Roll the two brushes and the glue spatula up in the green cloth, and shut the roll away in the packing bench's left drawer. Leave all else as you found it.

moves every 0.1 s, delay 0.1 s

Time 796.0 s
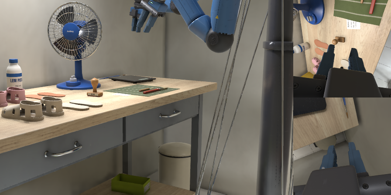C510 R476503813484598513424480561026e538469749 L495500642457585530568552448030e566508592

B508490526
B503495512
hold
L502499498500500501500
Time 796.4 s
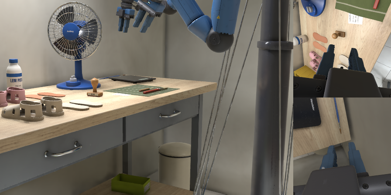C510 R466503810484598512421480558026e530469749 L493500640456585528570552452030e566508594

L502499499
hold
hold
hold
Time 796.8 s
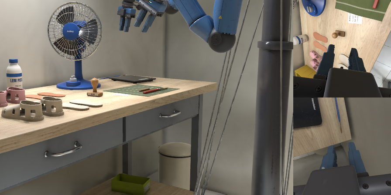C510 R467503809483598512421479558026e531469748 L494500640455585528570553452030e567508593

R500502500 L500502500
R501505499e500506500 L501506499e500506500
R501511499e500513500 L501511499e499513501
R501516500e500518500 L500516500e498518501
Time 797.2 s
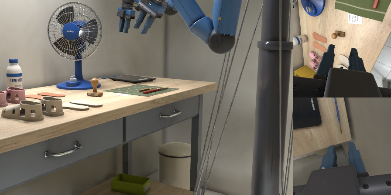C510 R467506809483598512421479558026e531472748 L494503640455585528570553452030e567511593

R500520500e500520500 L500520500e501520500
R499525500e500521499 L500525500e504521498
R499524500e500521500 L500524500e503521498
R500522500e500521500 L500522500e501521499
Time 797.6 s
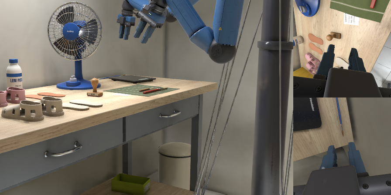C510 R467516809483598512421480558026e531481748 L494514640455585528570553452030e568520592

R501520500e500521500 L500520500e500520500
R501519500e500520500 L500520500e500520500
R500518500e500520500 L500519500e499520501
R500519500e500520500 L500519500e499520500
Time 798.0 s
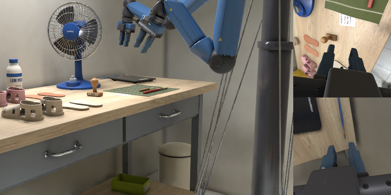C510 R467525809483598512421480558026e531491748 L494523640455585528570553452030e568529592

R500520500e500520500 L500520500e500520500
R500520500e500520500 L500519500e500520500
R500519500e500520500 L501519500e500520500
R500519500e500520500 L501520500e500520500
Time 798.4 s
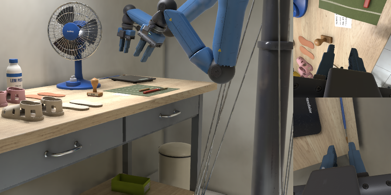C510 R467534810483598512421479558026e531499748 L494532640455585528570553452030e568538592

R500520500e500521500 L500520500e500520500
R500519500e500520500 L500519500e499520500
R500520500e500520500 L500520500e500520500
R500520500e500521500 L500520500e500520500
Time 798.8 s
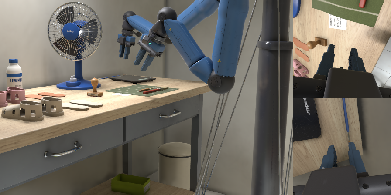C510 R467542810483598512421480558026e531506748 L494540640455585528570553452030e568545592

R501520500e500521500 L500519499e500520500
R501519500e500520500 L500519499e500520500
R500518500e500520500 L500518500e499520501
R500515499e499519501 L500515500e496520502
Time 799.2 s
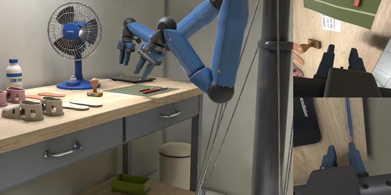C510 R467552810483598512421479558026e531517748 L494549640455585528570553452030e568556593

R500509499e499515501 L500510500e495516503
R500504500 L500505500e498508501
L501501500
hold
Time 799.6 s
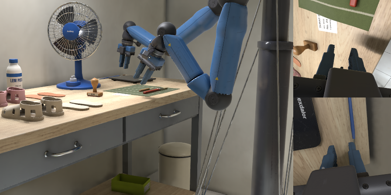C510 R467555810483598512421479558026e531521749 L494552640455585528570553452030e566560593

hold
hold
R483506496500501500497
R468512493
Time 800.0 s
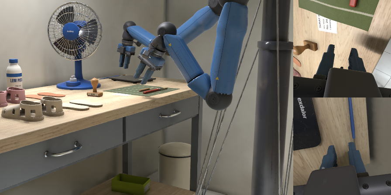C510 R464556809483598512421480558026e529520748 L494552640455585528570553452030e567560593

R468521495501501500500
R477528498
R487526501
R495519503
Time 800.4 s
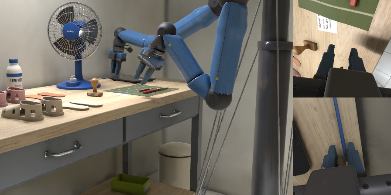C510 R454565807484598512422480559023e524514748 L494552640455585528570553452030e567560593

R499510502
hold
R500504500500500500477
hold
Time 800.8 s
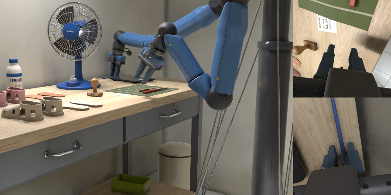C510 R453568808483598513422479559023e523512748 L494552639455585528570553452030e567560593

hold
hold
hold
hold
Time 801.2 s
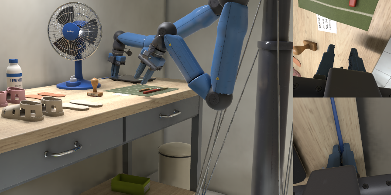C510 R453568808483598513422479559008e523512748 L494552640455585528570553452030e567560593

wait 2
R500501501 L499499500
R499497501e500494500 L499495500e500495500
R499490500e500487500 L500488501e501488500
R500482500e500481500 L500482500e501482499
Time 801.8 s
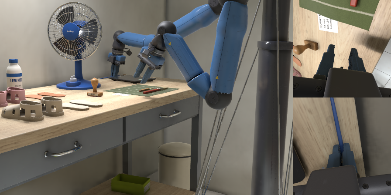C510 R453567808483598512422479559008e523510748 L494549640455585528570553452030e566558593

R502476499e500480500 L501478499e499479501
R501472500e500479500 L501473500e496479503
R500476500e500479500 L500476500e497479502
R500480500e500479500 L500480500e500480500
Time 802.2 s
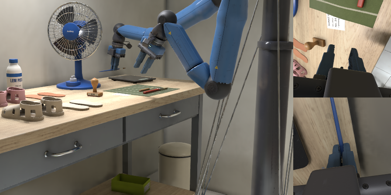C510 R453555808483598513422479559008e523500748 L494539640455585528570553452030e565548594

R500481500e500480500 L500481500e501480499
R500480500e500480500 L500480500e500480500
R501479500e500480500 L500480500e500480500
R501479500e500480500 L501480500e500480500
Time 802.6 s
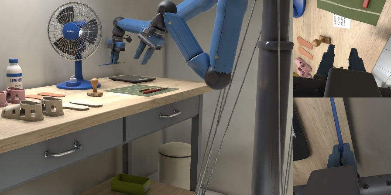C510 R453547808483598513422479559008e523492748 L494530640455585528570553452030e565539594

R500479500e500480500 L501480500e500480500
R500480500e500480500 L500480500e500480500
R500480500e500480500 L500480500e500480500
R500480499e500480500 L500480500e500480500
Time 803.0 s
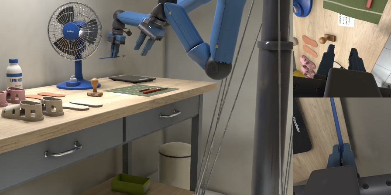C510 R453538808483598513422479559008e523483748 L494521640455585528570553452030e565530594

R500480499e500480500 L500480499e501480500
R500481500e500480500 L500481499e501480499
R501483500e500480500 L500483500e503481498
R501486500e500481500 L500487500e505481497
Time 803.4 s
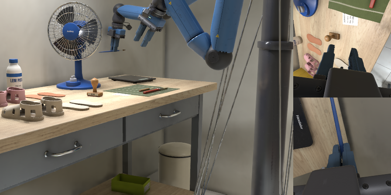C510 R453529808483598513422479559008e523474748 L494512640455585528570553452030e566521594

R500493500e500488500 L501492500e504489497
R500498500
L500500500
hold
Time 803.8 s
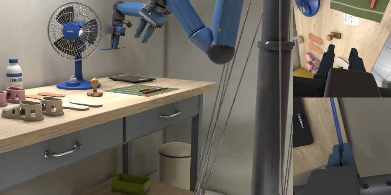C510 R453528808483598513422479559008e523471748 L494511640455585528570553452030e567519593

hold
hold
R507503484499500499500 L502514500498500496500
R515507466 L503529500495500492500
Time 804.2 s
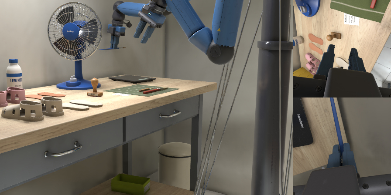C510 R454528806484598512422480559008e524474747 L494513640457586527571551451030e567519593

R519510456499500498500 L505539499493500489500
R521510452499499498500 L505544499492500488500
R521511450498499498500 L505546499492500487500
R522511450498499497500 L506545499492500487500
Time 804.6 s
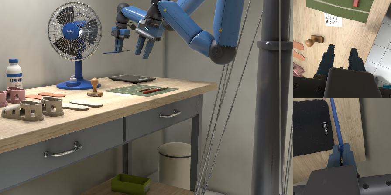C510 R463532785486598511421482559008e533494733 L496533640474595517579531446030e568519593

R522511450498499497500 L506544500492499487500
R522512450498499498500 L505543500492499487500
R522512451498500498500 L505539499492500488500
R521511450498500498500 L504532499494500490500
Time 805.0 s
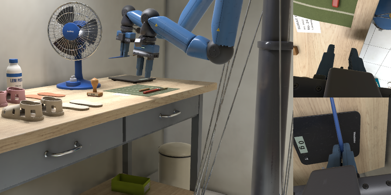C510 R471537766488599509420485558008e541504723 L498550639491599506583510445030e566518594

R521511450 L502517499497500494500
R521511450499499500500 L501505499
R521511451499499501500
R521510451
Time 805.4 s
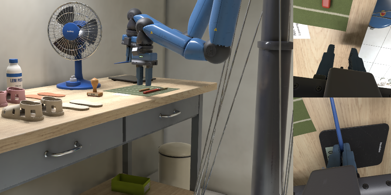C510 R481542742489599508419486558008e556514708 L499557639499600501583502444030e564518595

R521511451499499500500
R521511451498499500500
R521511451497499499500
R521511451497499498500
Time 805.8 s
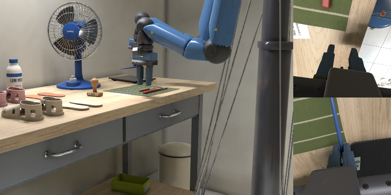C510 R491547720489599506419488557008e569518699 L499557639499600501583502444030e564518595

R521511451497499498500
R521511451497499498500
R521511451497499497500
R521511452497499496500
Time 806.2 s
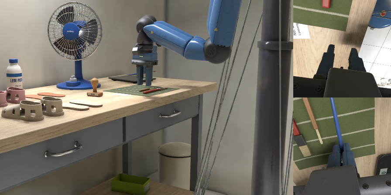C510 R500552698492600502418492556008e580519696 L499556639499600501583502444030e564518595

R519510456497500496500
R516508463498500497500
R510505478
hold
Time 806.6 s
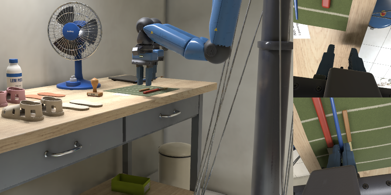C510 R507556683496600500417497556008e585519696 L499556639499600501583502444030e564518595

hold
hold
R500508501500500499500
R500516502500500498500
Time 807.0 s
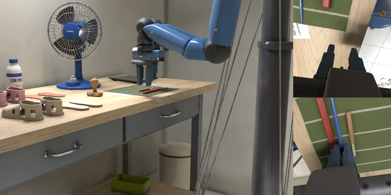C510 R507557683497600500417498556008e585519696 L499556639499600501583502444030e564518595

R500518503500500498500
R500516502500500498500
R500514501
R500511501
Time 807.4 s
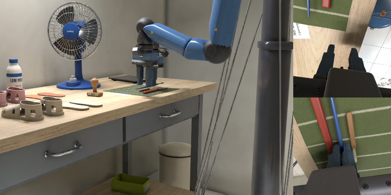C510 R507565684500600499417500556008e585519696 L499556639499600501583502444030e564518595

R501509501
R501507500500500500510
R500504499500500500506
hold
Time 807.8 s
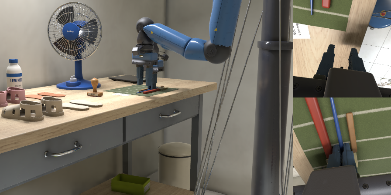C510 R507568684500600499417500556008e586519696 L499556639499600501583502444030e564518595

hold
R501497501500500500512
R504484502
R510471504
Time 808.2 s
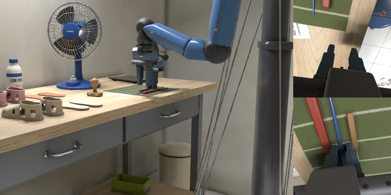C510 R508565684500600499417500556018e586519696 L499557639499600501583502444030e564518595

R523473510500500501500
R537482517
R546491520
R547498520501500499500
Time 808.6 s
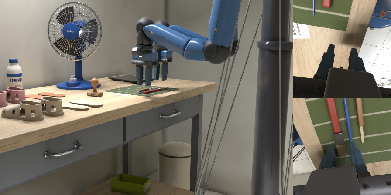C510 R522556691499600499417500556030e600518697 L499557639499600501583502444030e564518595

R542500518
R535500515
R520500509
R506500503 L500500500
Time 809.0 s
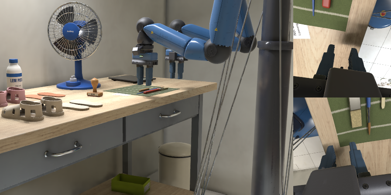C510 R537556697500600500417500556030e615513694 L499556639499600501583502444030e564518595

hold
hold
R496511498 L506507513499500500500
R493521496 L512515525499500499500
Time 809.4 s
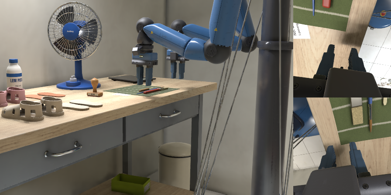C510 R536558697500600500417500556030e615513694 L500558641499600501583501444030e564518596

R493523497500499500500 L512520528
R495521498 L510522524
R498517499 L507520514
R500512499 L503516505
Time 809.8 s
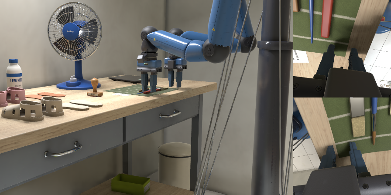C510 R534568696500600500417500555030e614514695 L504567651499600500583500444030e564518598

R501506499 L501509501500500499500
hold
L500501500500500500500
R500502500499500499470 L500501500500500500469
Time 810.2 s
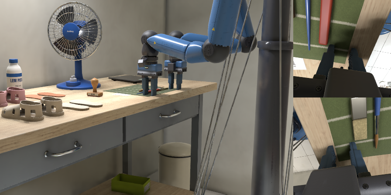C510 R534569696500600501417499555030e614514695 L504569652500600500583500444030e563518598

hold
hold
hold
R501502500
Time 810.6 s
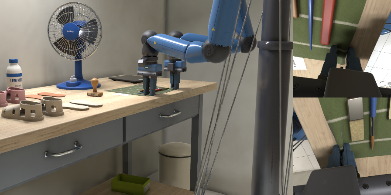C510 R534569696500600500417500555007e614514695 L504569652500600500583500444008e564518598

hold
hold
hold
hold
